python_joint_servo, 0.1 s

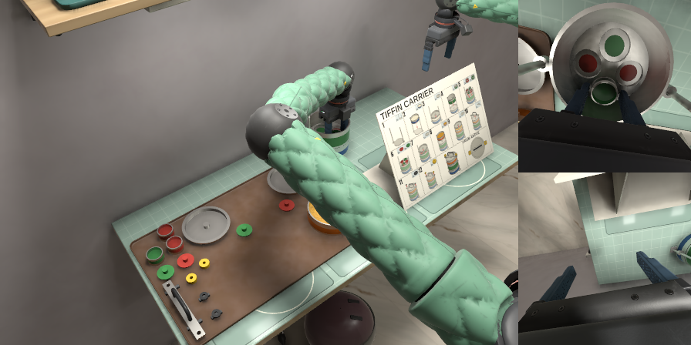R joints 112 69 -99 100 -81 100 -149, 732 -520 240, 0 0 -100, 1 100 0, 110. L joints 108 7 -114 80 -69 72 62, 825 -157 87, 0 0 -100, -8 -100 0, 53. Torso joints 540. Base. Camera 65 690 946, 61 -42 -67, -62 -78 -8
right.servo_j([1.948, 1.211, -1.725, 1.749, -1.412, 1.740, -2.594])
right.gripper.move(0.110)
left.servo_j([1.876, 0.123, -1.984, 1.404, -1.200, 1.262, 1.077])
left.gripper.move(0.053)
torso.move(0.540)
base.move(0.000, 0.000, 0.000)

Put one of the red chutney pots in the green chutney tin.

right.servo_j([1.948, 1.212, -1.725, 1.750, -1.412, 1.739, -2.593])
left.servo_j([1.907, 0.131, -1.970, 1.405, -1.176, 1.288, 1.069])
left.gripper.move(0.060)
